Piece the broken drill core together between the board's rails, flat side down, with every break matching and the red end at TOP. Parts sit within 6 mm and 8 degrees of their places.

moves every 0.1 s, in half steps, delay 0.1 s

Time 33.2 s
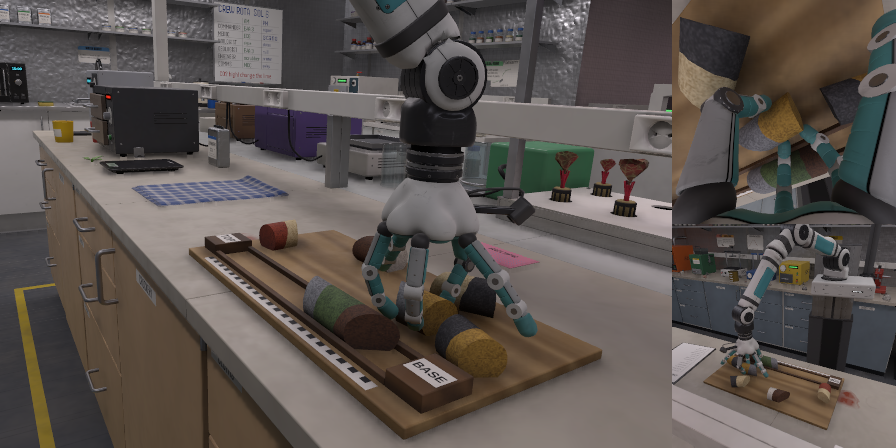C515 R526561388500600500418500442048t500463646i612463629m517523646r482526646l389464631e456427371

Rt500522490i494502505l506502505
Rt500522490i494502505m490483491r508485493l506502505
Ri494502505m492482491r506486493l506501504
Ri494502504l504501503
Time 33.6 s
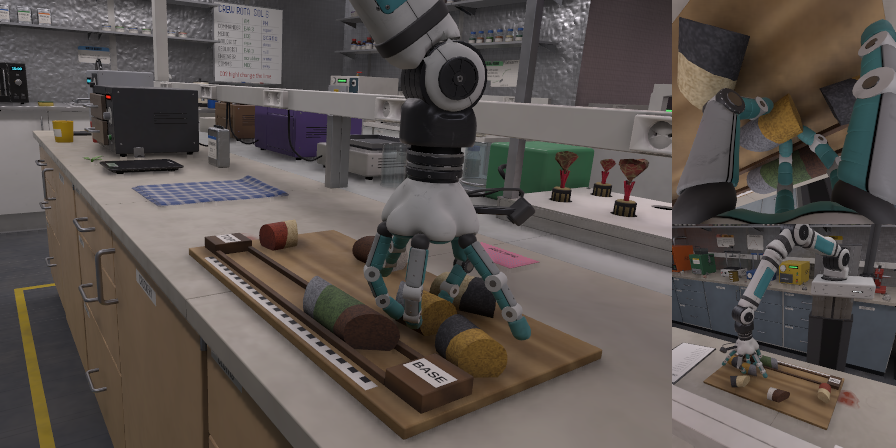C515 R526561388499600500418500442042t500466645i606465634m513522645r486523645l395466637e456427371

Ri494502504m493482491r505485494l503501502
Ri494502504l503501502
Ri494502504m494481491l502501501
Ri493502504l502501501
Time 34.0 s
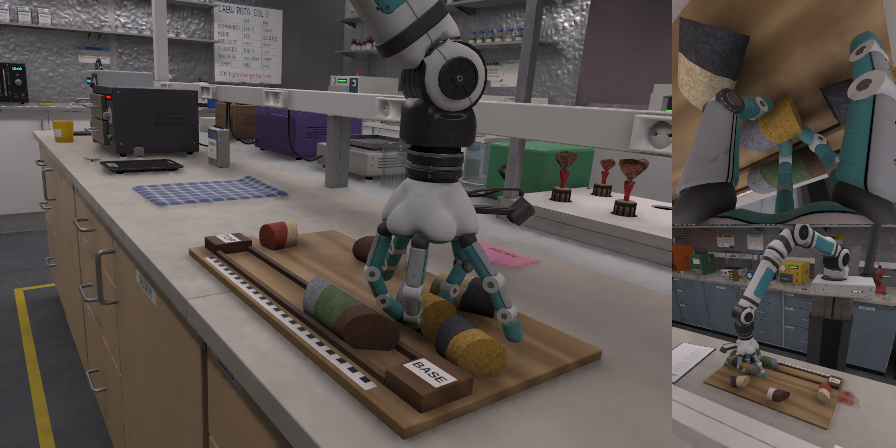C515 R526561388500600500418500442042t500466645i599467639m513522645r486523645l400468640e456427371

R496496501i493502504r504485493l503501502
Ri494502503l504501502
hold
Ri497501501m495481490
